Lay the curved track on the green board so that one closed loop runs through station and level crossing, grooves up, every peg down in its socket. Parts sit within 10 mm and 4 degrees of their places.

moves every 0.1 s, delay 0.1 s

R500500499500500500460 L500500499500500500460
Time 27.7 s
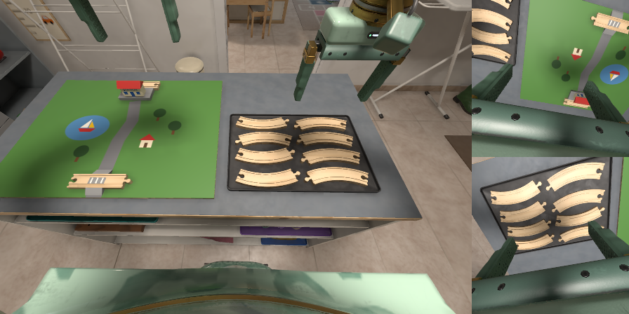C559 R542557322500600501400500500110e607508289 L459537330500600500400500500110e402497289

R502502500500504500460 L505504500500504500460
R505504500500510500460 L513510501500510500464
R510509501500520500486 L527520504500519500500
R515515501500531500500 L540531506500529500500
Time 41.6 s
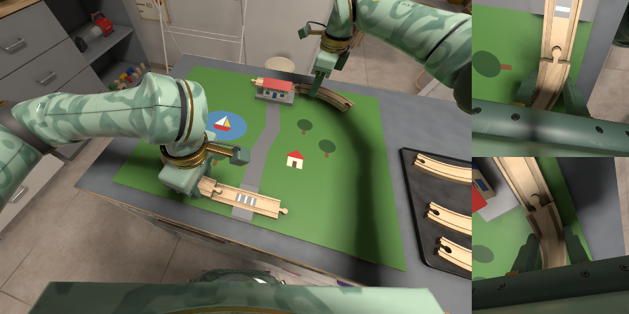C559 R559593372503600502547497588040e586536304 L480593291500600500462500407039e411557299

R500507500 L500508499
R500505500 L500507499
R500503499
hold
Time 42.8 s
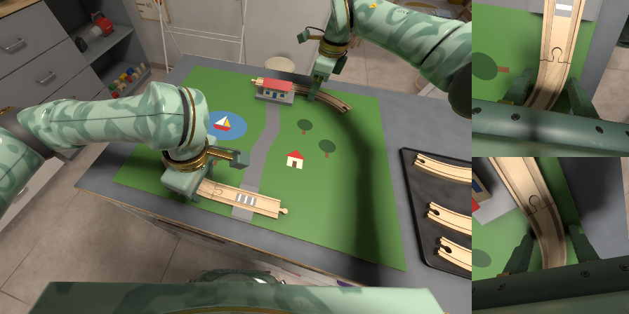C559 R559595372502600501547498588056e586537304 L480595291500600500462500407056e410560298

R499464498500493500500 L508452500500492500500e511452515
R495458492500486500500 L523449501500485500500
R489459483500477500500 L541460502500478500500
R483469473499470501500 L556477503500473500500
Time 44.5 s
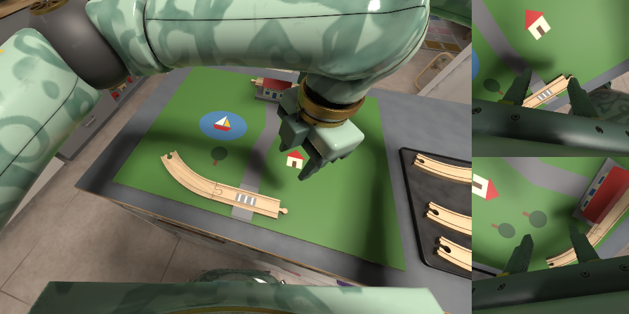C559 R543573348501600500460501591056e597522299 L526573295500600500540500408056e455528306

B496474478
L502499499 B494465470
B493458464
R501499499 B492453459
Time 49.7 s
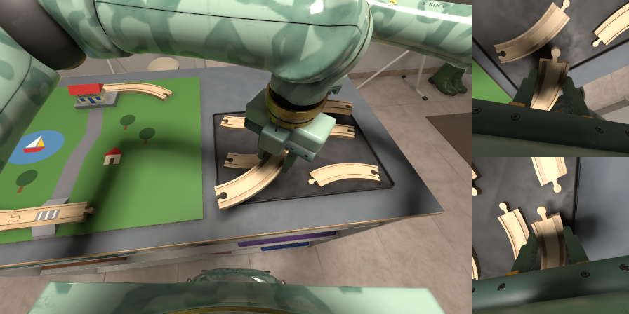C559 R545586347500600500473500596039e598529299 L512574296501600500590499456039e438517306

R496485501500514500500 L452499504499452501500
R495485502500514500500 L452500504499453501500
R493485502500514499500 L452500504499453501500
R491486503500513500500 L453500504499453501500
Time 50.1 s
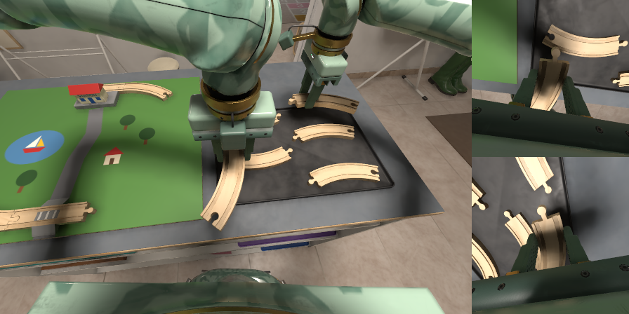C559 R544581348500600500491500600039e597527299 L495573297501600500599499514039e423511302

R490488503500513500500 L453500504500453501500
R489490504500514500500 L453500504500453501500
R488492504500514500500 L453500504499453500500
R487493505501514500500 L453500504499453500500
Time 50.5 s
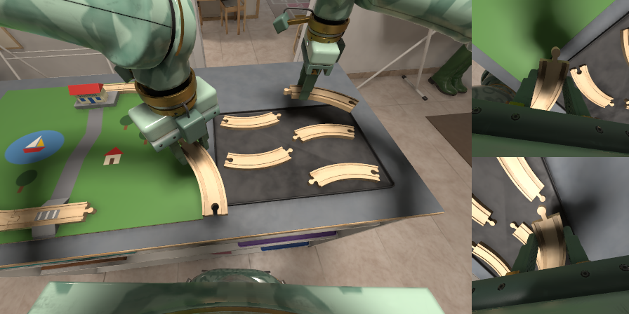C559 R539575350500600500513500599039e592525301 L474573299500600500562500578039e400504290

R486494505501514499500 L453500504500453501500
R486495505500514500500 L453499504500453501500
R486497505500513500500 L453499504499453501500
R486498505500513500500 L454500504499453501500
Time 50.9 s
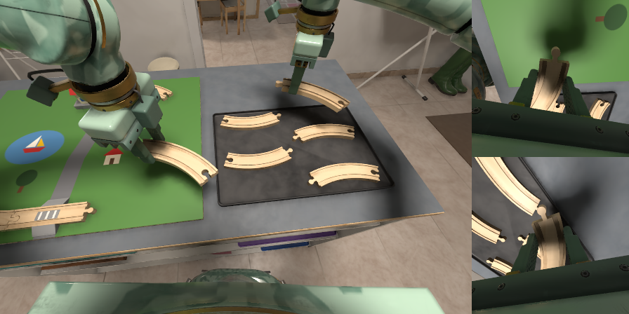C559 R533573352500600500533500594039e586525304 L454573300501600500499500600039e385504276

R486498506500514500500 L453500504500453501500e470511467
R486498506500514500500 L453500504500453501500e469519467
R485499505501514500500 L453500504500453501500e471527469
R485500505501514500500 L452500504499452501500e475530470
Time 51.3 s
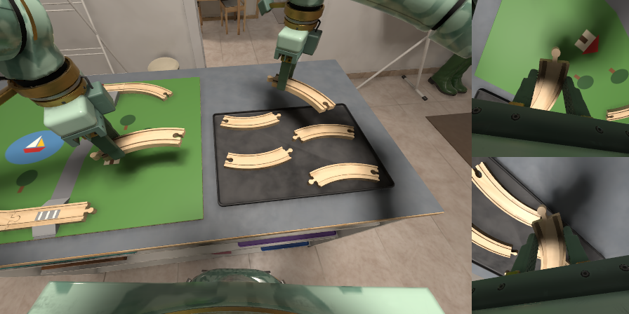C559 R528573354500600500549500587039e581525305 L438573302501600500444500583039e375508266

R486499505500513500500 L452500504499453501500e479527470
R486499505500513500500 L452500504500453501500e483526471
R486498505500514500500 L453500504500453501500e486524473
R486500505500514500500 L453500504500453501500e489523476
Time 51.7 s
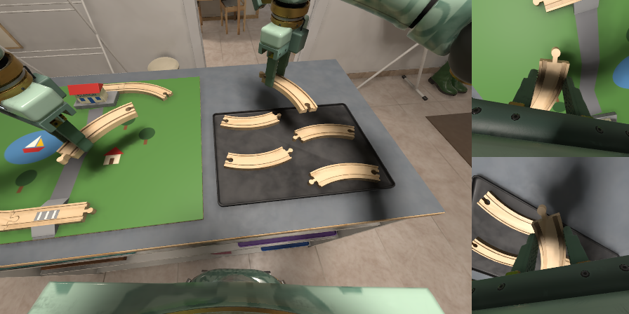C559 R521573356500600500567500574039e573526307 L416573303501600500402501520039e365522250

R486499505500514500500 L454500504499454501500
R487500505500513499500 L457500504499456501500
R491499504500510500500 L467499503500465501500
R494499502501506500500 L479499501500476501500
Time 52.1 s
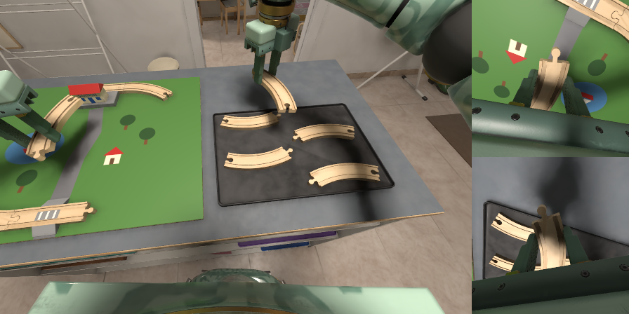C559 R516573359500600500579500561039e567526308 L400573305501600499407501464039e363528243

R498499500501503500500 L490499500500487501500
R499499499500501500500 L496500500
hold
hold
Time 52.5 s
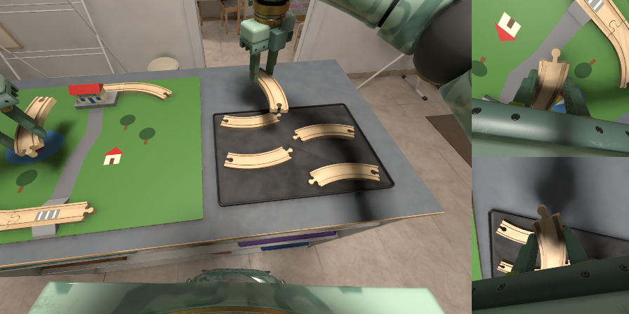C559 R514573359500600500583500556039e565526308 L395573305500600500417500444039e362530241

B500501501
B501508506
B503521516
B505535528
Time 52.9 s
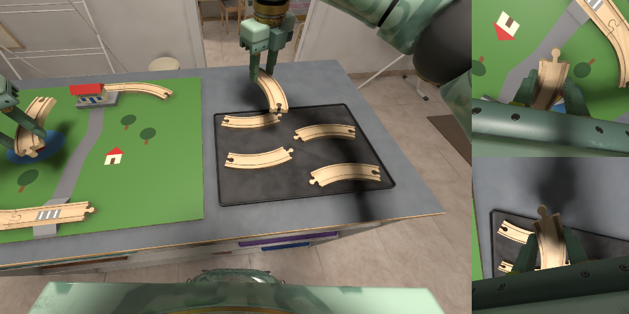C559 R514573359500600500583500556039e564526308 L394573305500600500417500444039e361530241

B505546537
B505552542
B506552542
B506546537
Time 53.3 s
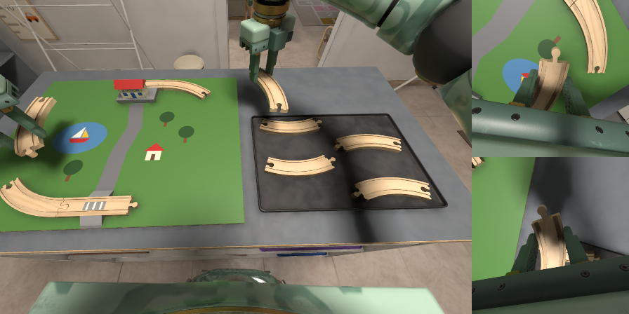C559 R514573359500600500583500556039e561526309 L395573305500600500417500444039e359530240

B504537530
B503525520
hold
hold
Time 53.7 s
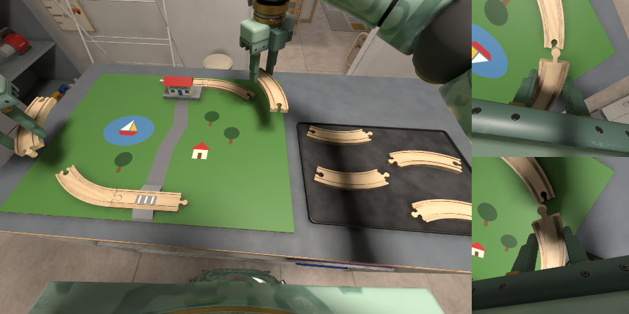C559 R515573359501600500583499556039e566526308 L395573305501600500417501444039e363530241

hold
hold
hold
hold
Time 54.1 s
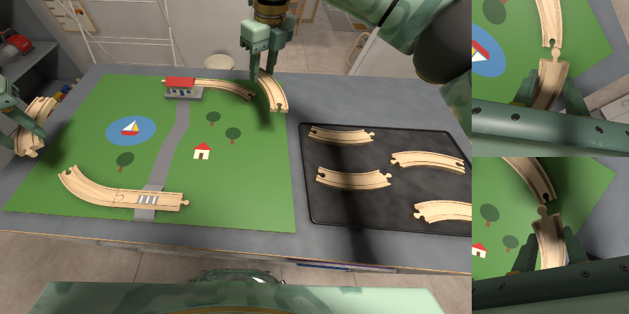C559 R514573359500600500583500556039e565526308 L394573305500600500417500444039e362530241

hold
hold
hold
R502510501 L501510501
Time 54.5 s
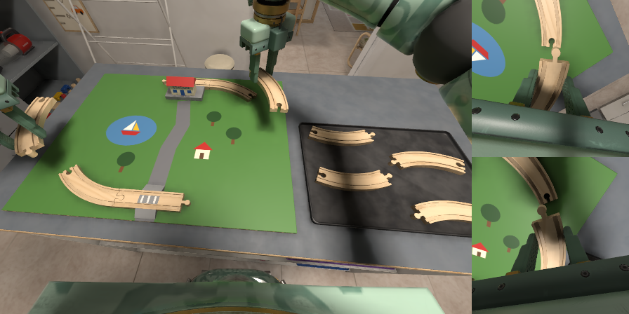C559 R514573359500600500583500556039e565526308 L395573305500600500417500444039e362530241

R503523503501499500500 L502522502
R503536503501498500500 L502535502
R501540501 L501539501
R501533500 L500532499
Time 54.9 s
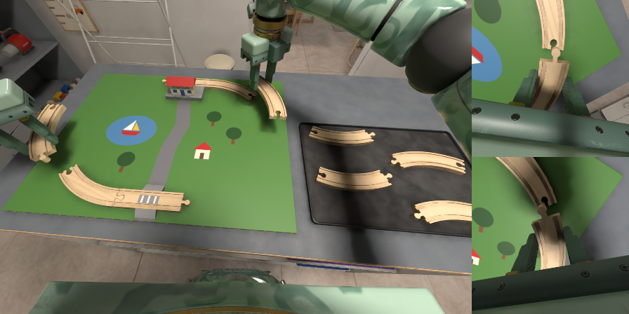C559 R515584360500600501582499558039e566534308 L395584306500600499417500444039e362532242

R501521499 L500520499
R501508499 L500509499
R500502499
hold
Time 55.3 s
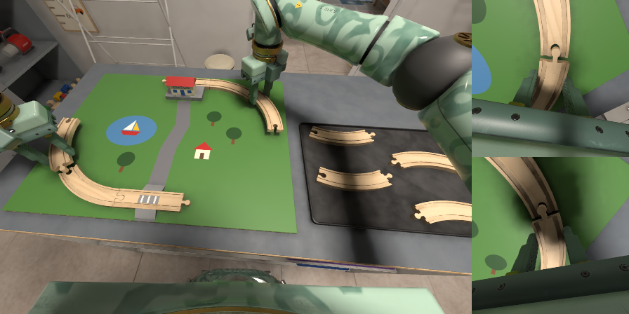C559 R515592360500600501581499558039e567537308 L395591306500600500417500444039e362533242

hold
R500500500 L501500500
R500501500 L501501500
R500502499 L501502500500499500500
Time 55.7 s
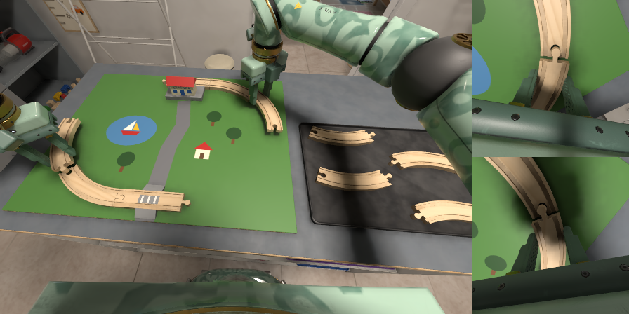C559 R515592360500600501581499558039e566537308 L395592306500600500417500444039e362533242

R500503499 L500503499
R501505499 L500504499
R501507500 L500506499
R500507500 L500507500
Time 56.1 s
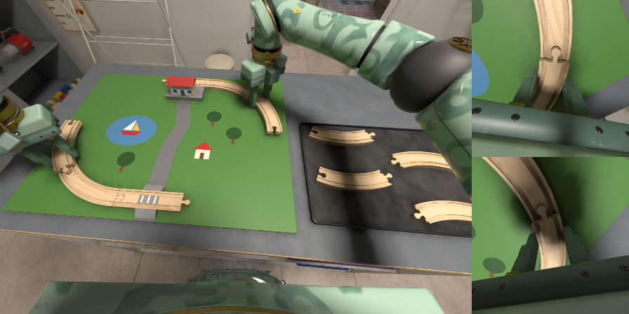C559 R515594360500600501582499558039e566538308 L395593306501600500418500443039e362533242

R500506500 L500506500
L500503499
hold
hold
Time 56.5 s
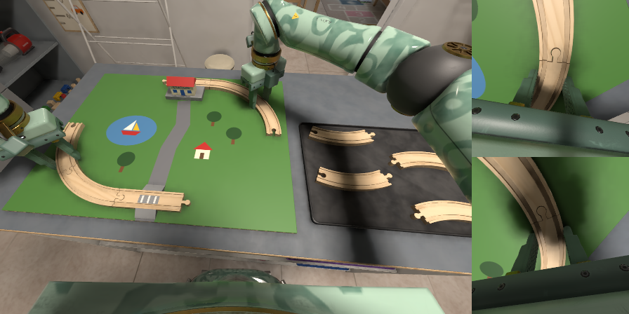C559 R515596360500600501582499558039e566540308 L395596306500600500418500443039e362533242

hold
R500500499500500500517 L500500500500500500517
hold
hold
hold
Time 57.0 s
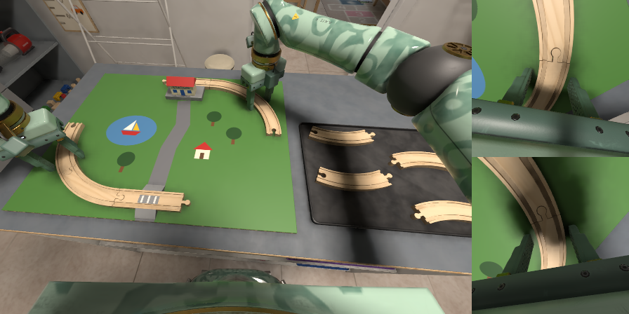C559 R515596360500600501581500558056e566540308 L395596306500600500418500443056e362533242

R500496500 L501493499
R500489500 L501483499
R501478499500498500500 L504468501500503500500
R501466498500496500500 L510452503500509500500
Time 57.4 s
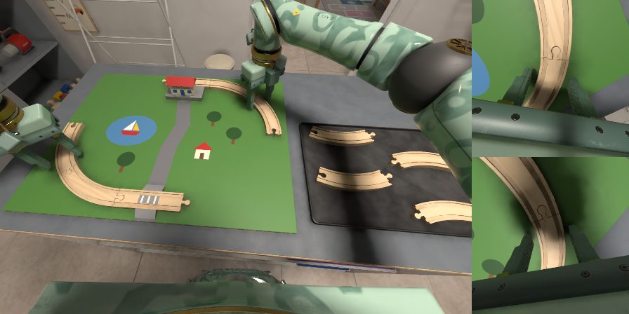C559 R515592360500600501581499559056e567537308 L396589306500600500417500444056e362532242

R505461495500492500500 L525450508500517500500
R511461490500486500500 L543463513500524500500
R518468484500480500500 L558479518499529500500e520466547
R525477478500478500500 L564491519499532500500e526471553
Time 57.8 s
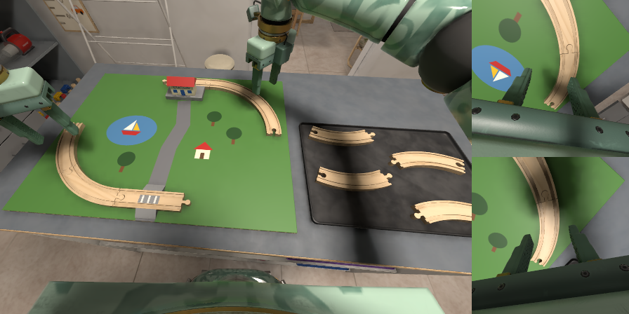C559 R518578358500600501571499570056e570529308 L408574311500600500406500467056e365526250

R529487473500477500500 L565497520500532500500e531477553
R531493470499477500500 L566501520501532499500
R532498469499477500500e542501484 L567501520501532499500
R533500469499477500500 L567501520500532499500
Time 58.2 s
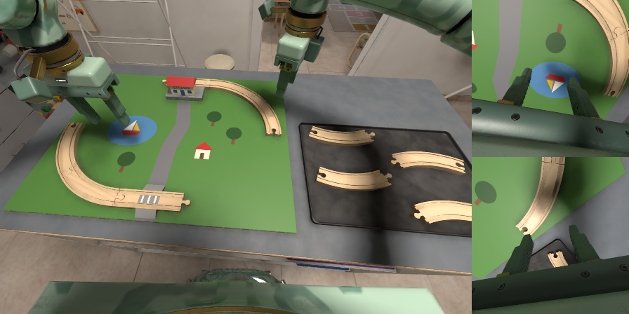C559 R530573347500600501545499589056e586525304 L434573319499600499401499512056e376515272

R533500469499477500500 L567500520500533499500
R532499470499477500500 L567500520501532499500
R532500469499477500500 L566500520501532499500
R533500469499477500500 L566501521501532499500
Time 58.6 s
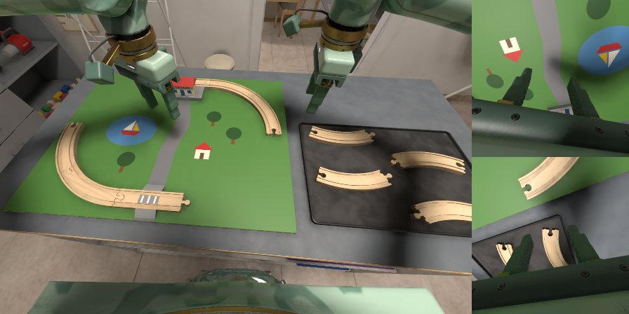C559 R544573335499600501514499599056e602525296 L461573328499600499416500555056e396513291

R533500470500477500500 L566501521501532499500
R532500470500477500500 L566501520501532499500
R531500470499477499500 L565500520501532499500
R531500471499477499500 L563500520501532499500
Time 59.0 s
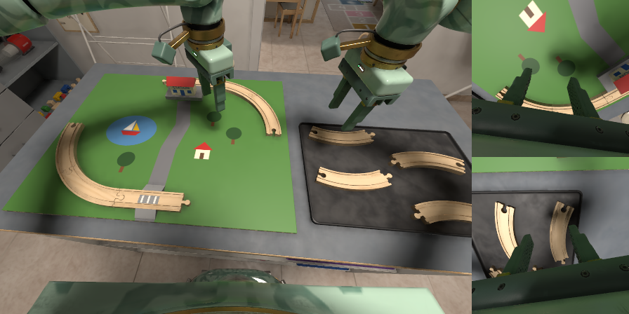C559 R557573323499600501481499598056e616524284 L488573337500600499450501586056e420517304

R526500475499480500500 L553501517501527499500
R518500482500486500500 L537501511501520500500
R509500490500492500500 L520500507501512500500
R503499496499496499500 L508500504
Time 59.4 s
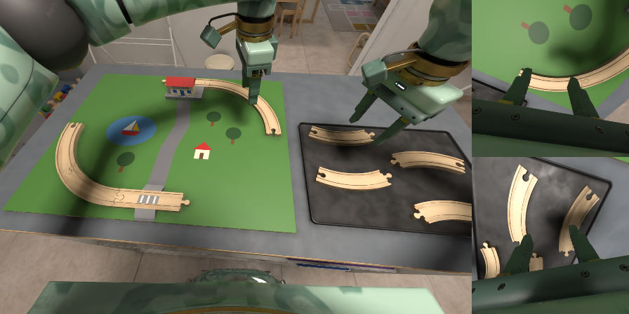C559 R567573314499600501456499590056e626524272 L508573343499600499483501599056e446523307

L502500501501501499500
R500500500500500500500 L500500500
R500500499
hold
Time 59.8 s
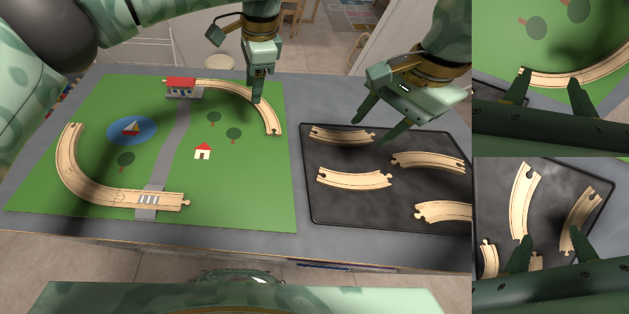C559 R567573314500600500455500589056e626524272 L509573344500600500484500599056e446523307

B500499496
B499498484
B498496467
B497494450
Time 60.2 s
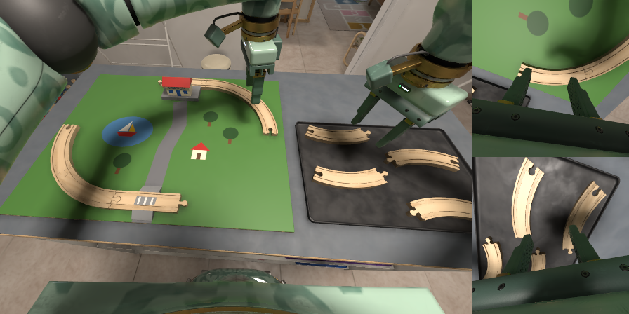C559 R567573314500600500455500589056e626524273 L509573344500600500484500599056e445523306

B496492439
B495492432
B495492431
B496492436
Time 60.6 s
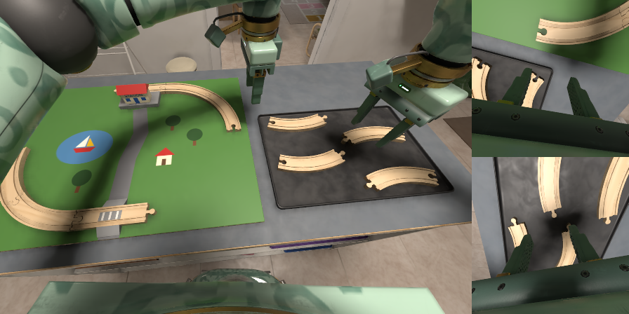C559 R567573314500600500455499590056e626524271 L509573344500600500484500599056e446523307

B497493448
B498495462
B499498479
hold
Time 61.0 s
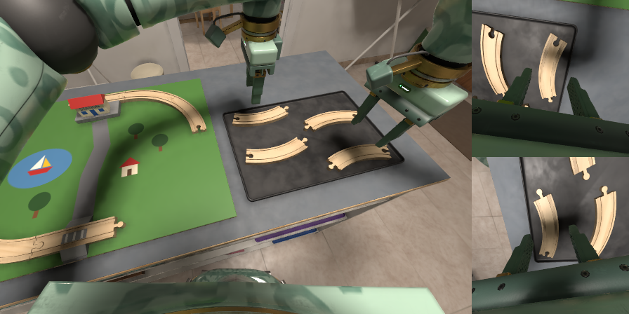C559 R567573314499600500455499590056e625524273 L508573344500600500484500599056e445523306

hold
hold
hold
R500501499 L500501499
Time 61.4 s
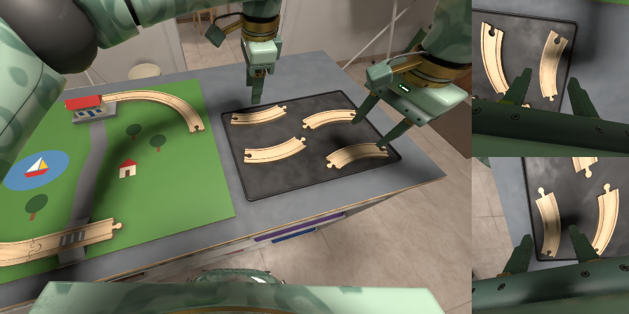C559 R567573314500600500455499590056e626524271 L509573344500600500484500599056e446523307

R499511500 L499511499
R498523500500501500500 L499522499500501500500
R499535500 L500534499500502500500
R500539500500501500500 L500539499
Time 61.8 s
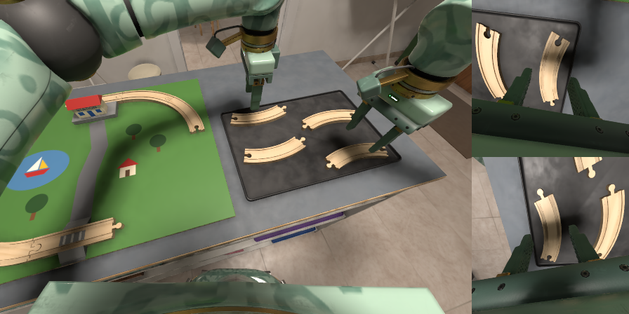C559 R567580314500600500456500590056e626526272 L508580344500600500485500599056e446526307

R500532499 L500532499
R499520499 L500520499
R500509499 L500508499
hold
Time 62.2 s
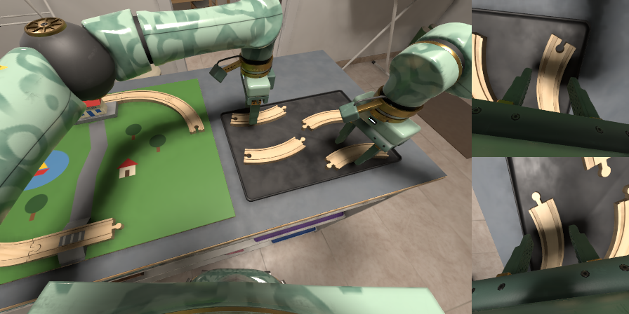C559 R567592314500600500457500590056e626532273 L508591344500600500486500599056e445534308

hold
hold
R499504499500501500496 L499504499500500500495
R498509499 L499510500
R499512500500500499500 L499512500
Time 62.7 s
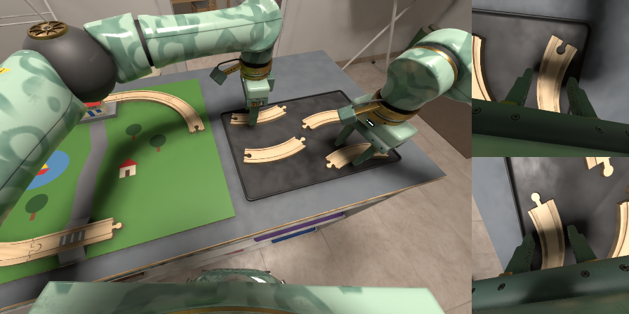C559 R567593314500600500457500590052e626533273 L508593344500600500486500599051e445535308

R500510500 L500510499
R500506499500500500500 L500506499
R500502499500500500460 L500503499501500500460
R500500500500500500460 L500500500501500500460
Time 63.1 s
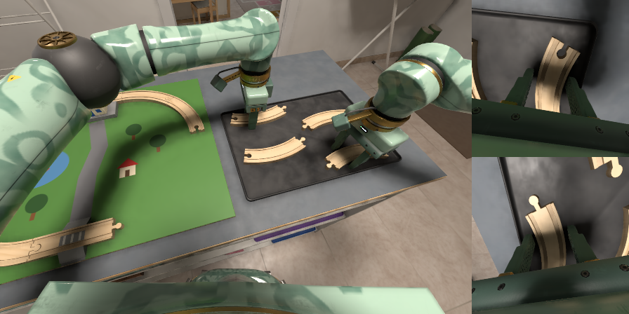C559 R567597314500600500457500590040e626534273 L508597344500600500486500599039e445538308

R500500500500500500490 L499500500500500500490
R500500500500500500490 L499500500500500500490
R500499500500500500490 L500498499500500500490
R500493500 L500489499
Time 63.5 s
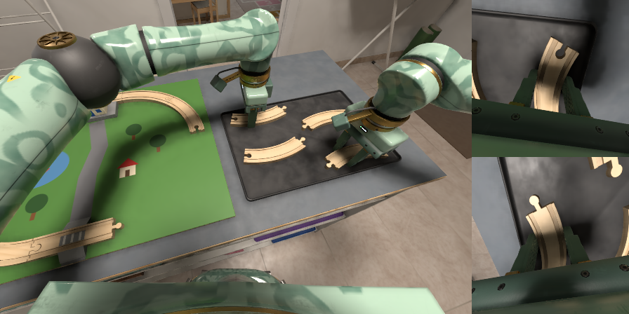C559 R567597314500600500457500590040e626534273 L508597344500600500486500599039e445538308

R499484499 L499476500500499500500
R499471499500503500500 L494458500500492500500
R497461499500507500500 L487447500500484500500
R489458500500513500500 L468453501500471500500
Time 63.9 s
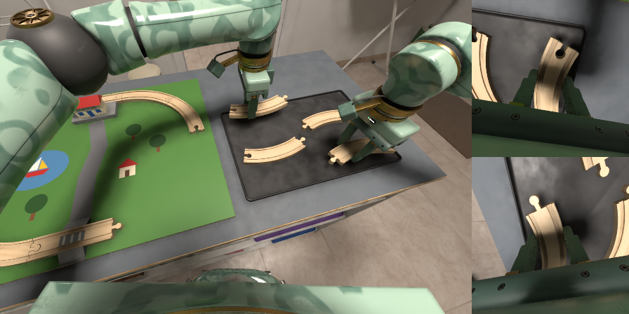C559 R566589314500600500460500592040e626532273 L507585344500600500479500598039e444532308

R480462501500519499500 L450467502500461500500
R469472503500524499500 L437483503499455500500
R461481503500525500500 L433493503499454500500
R457490503500525500500 L432499503499454500500
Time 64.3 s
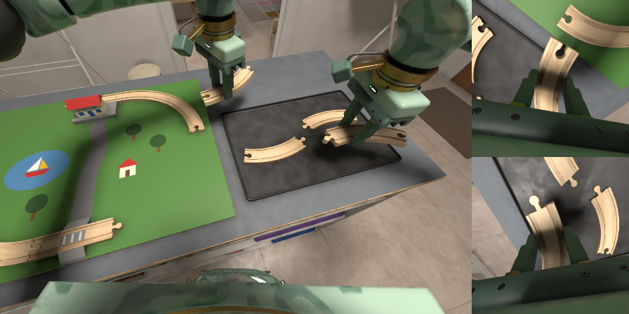C559 R557575315501600500488500599040e621526279 L486573344500600501431500572039e428519306

R456496503500525500500 L432499503500454500500
R455499503500525500500 L432499503500453500500
R455499503500525500500 L432500503500454500500e457488476
R455499503501525500500 L433500503499455500500
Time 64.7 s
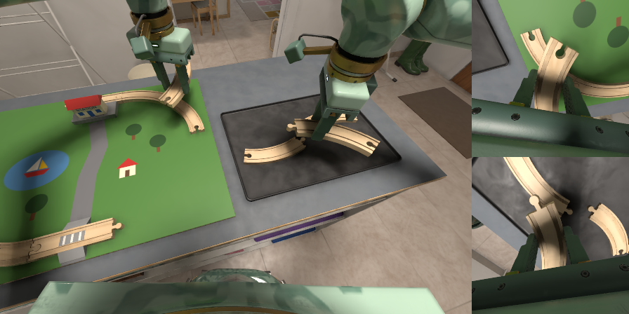C559 R536573316501600499528501596040e604526295 L455573346500600501400500505039e402513295

R455499503501526500500 L433499503499454500500
R455499503501526500500 L433499503500454501500
R455499503501525501500 L433499502500455501500
R456499503500525501500 L433499503500455501500
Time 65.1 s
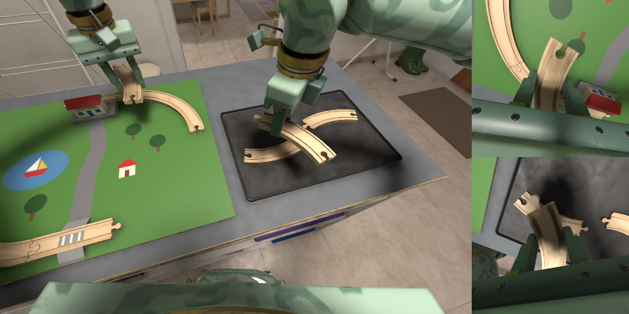C559 R520573317501600500557500582040e592527302 L431573346500600500413500450039e392511287

R456500503500525500500 L433499503500454500500
R455500503500525500500 L434499503500454501500e480509483
R455499503501525500500 L433499503500454501500e483512486
R456499503501525500500 L434500503500455501500e487510488
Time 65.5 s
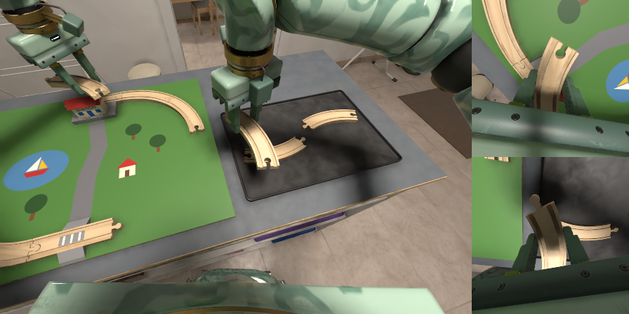C559 R501573318501600499582500557040e574529307 L403573347500600500463500407039e383513279

R456499503501525500500 L434499503501455501500e490508493
R457499503501525500500 L436499503500455501500
R460499503500524501500 L440499502500457501500e500510503
R470499503500519501500 L455499502500466501500e503506505
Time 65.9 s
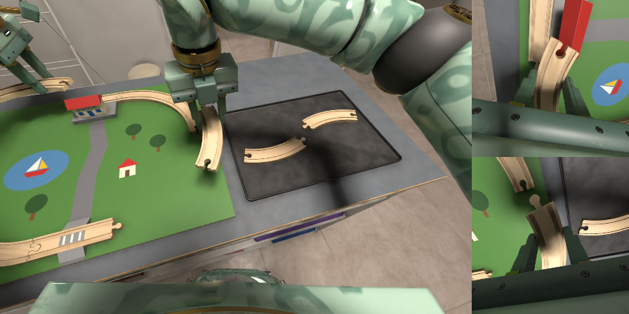C559 R483573319501600500597499524040e555530308 L376573348501600500527500404039e379517276

R481499502501513500500 L471499501500477501500e504503505
R492499500501507500500 L487498501501489501500
R498500499
L501499501500500501500
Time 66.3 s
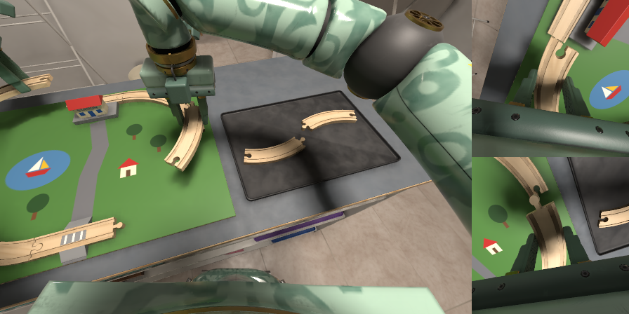C559 R475574320500600500600500507040e545531307 L365573349500600501553500415039e380519278

hold
hold
R498510501 L496509499501500499500
R497523502 L493522499
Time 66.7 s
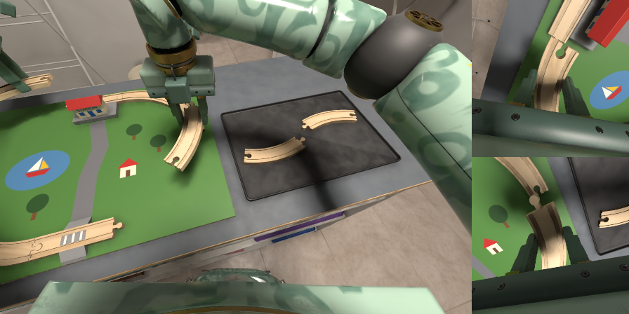C559 R475574320500600500600500508040e545531307 L365573349500600500553500415039e380519278

R497536502501500501500 L494536499501500499500
R498539501501500501500 L498540500501501499500
R500532500 L500533499
R500520499 L500521499
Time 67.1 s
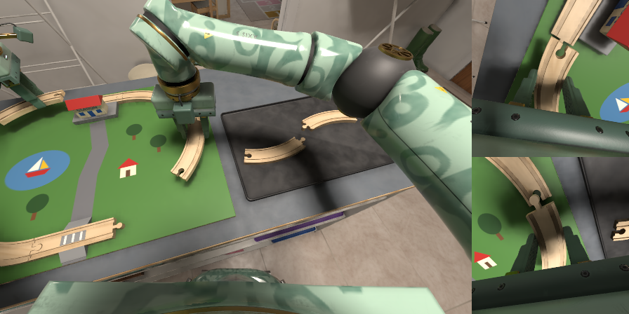C559 R474588321500600500600500508040e545540307 L363588349502600501553500415039e379525278

R501509499 L500509499
hold
hold
hold
R499500499 L500499500499500501500
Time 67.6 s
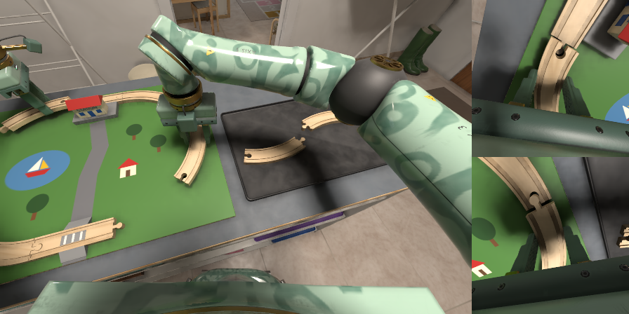C559 R474592321500600500600500508040e545543307 L363592349502600502553501415039e378528278

R499501499 L500498500
R500502499 L500498500499500501500
R500503499
R500505499
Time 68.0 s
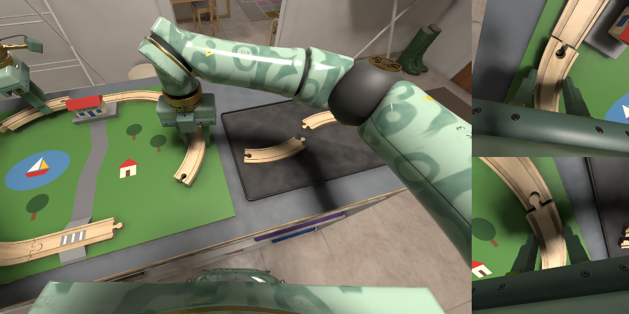C559 R474593321500600500600500508040e545544307 L363592349500600500553500415039e379528279

R500507500
R501508500
R501508500
R501507500
